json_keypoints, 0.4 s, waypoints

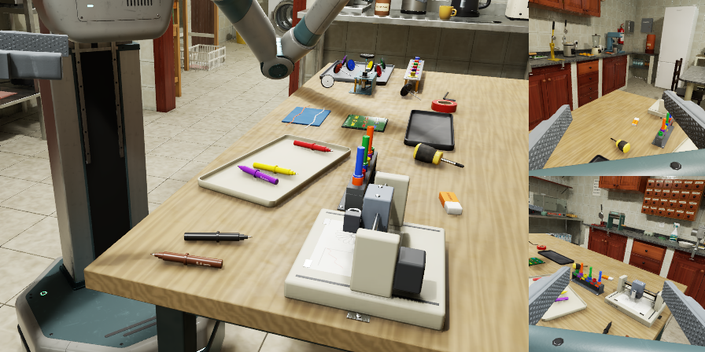R 671 -290 248, 33 94 -7, 95 -33 2, 128. L 454 496 297, 93 -37 -7, -35 -92 19, 128. Camera 1251 -440 348, -74 55 -38, 59 81 3
{"right": {"points": [631.8, -403.1, 256.0, 601.1, -265.8, 246.4, 740.9, -314.2, 248.9]}, "left": {"points": [342.3, 540.5, 305.8, 427.8, 428.6, 311.7, 479.3, 564.3, 283.0]}}

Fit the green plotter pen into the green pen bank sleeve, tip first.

{"right": {"points": [634.9, -387.7, 257.8, 602.5, -251.3, 242.6, 742.9, -297.7, 247.4]}}
